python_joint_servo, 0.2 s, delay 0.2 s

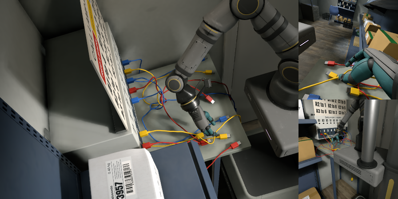R joints 50 40 43 113 14 62 -86, 342 42 916, -50 10 -86, 20 98 -1, 14, tips 13 21 104, 13 58 105, 6 36 62. Torso joints 578. Base. Camera 509 484 1883, 2 -55 -84, -96 23 -17
arm.servo_j([0.873, 0.698, 0.747, 1.975, 0.244, 1.087, -1.495])
arm.gripper.move(0.014)
arm.move_thumb(0.013, 0.021, 0.104)
arm.move_index(0.013, 0.058, 0.105)
arm.move_middle(0.006, 0.036, 0.062)
torso.move(0.578)
base.move(0.000, 0.000, 0.000)

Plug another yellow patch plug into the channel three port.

arm.servo_j([0.867, 0.723, 0.738, 1.986, 0.238, 1.056, -1.512])
arm.move_thumb(0.013, 0.020, 0.104)
arm.move_index(0.012, 0.058, 0.105)
arm.move_middle(0.006, 0.036, 0.061)
